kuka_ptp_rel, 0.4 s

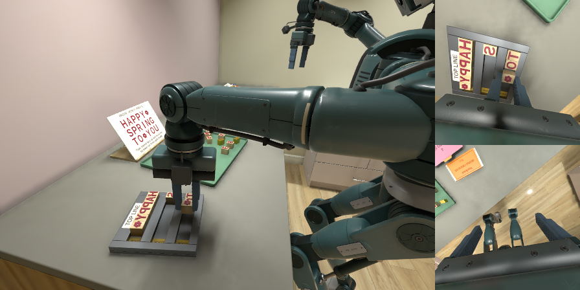R joints 127 37 -98 104 -58 97 -114, 394 -136 277, 0 0 -100, 0 -100 0, 110. L joints 93 100 -98 99 -92 85 -53, 312 567 47, 0 1 -100, -79 -62 -1, 23. Torso joints 332. Base. Camera 60 784 338, 57 -70 -43, -77 -64 3

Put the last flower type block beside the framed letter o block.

L: PTP_REL {A1 -0.82, A2 -0.08, A3 -0.97, A4 0.16, A5 0.16, A6 -2.15, A7 0.23}
L: GRIP(11.8)
